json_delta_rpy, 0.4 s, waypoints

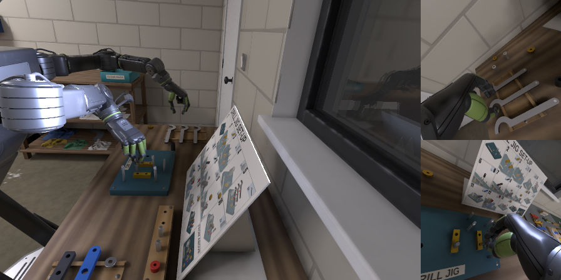R 450 -55 89, 4 -1 -100, 87 -50 4, 3, tips 15 38 124, 24 55 125, 6 56 126, -10 43 56, -22 41 51. L 560 344 124, 0 0 -100, -100 -1 0, 26, tips 15 -26 124, 24 -67 126, 6 -68 126, -10 -40 66, -21 -39 60. Base. Camera 638 -717 478, 7 90 -43, 100 -5 6

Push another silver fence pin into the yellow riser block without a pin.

{"right": {"position": {"x": 0.2, "y": -0.9, "z": -6.0}, "rotation": {"roll": -0.7, "pitch": -1.2, "yaw": 0.0}, "grip": 0.00, "thumb": {"thumb_x": -0.1, "thumb_y": 9.4, "thumb_z": -3.0}, "index": {"index_x": -0.7, "index_y": -2.9, "index_z": -1.2}, "middle": {"middle_x": -0.3, "middle_y": -6.8, "middle_z": -3.2}, "ring": {"ring_x": 0.7, "ring_y": 0.4, "ring_z": -0.3}, "little": {"little_x": 0.6, "little_y": -0.5, "little_z": 0.5}}, "left": {"position": {"x": -0.2, "y": 0.0, "z": 0.1}, "thumb": {"thumb_x": 0.0, "thumb_y": 0.2, "thumb_z": 0.0}, "index": {"index_x": 0.2, "index_y": 0.2, "index_z": 0.1}, "middle": {"middle_x": 0.7, "middle_y": -0.3, "middle_z": 0.0}, "ring": {"ring_x": -0.2, "ring_y": 0.3, "ring_z": -0.6}, "little": {"little_x": 0.8, "little_y": -0.3, "little_z": -0.4}}, "base": {"forward": 0.1, "left": 0.2, "turn_left": 0.0}}
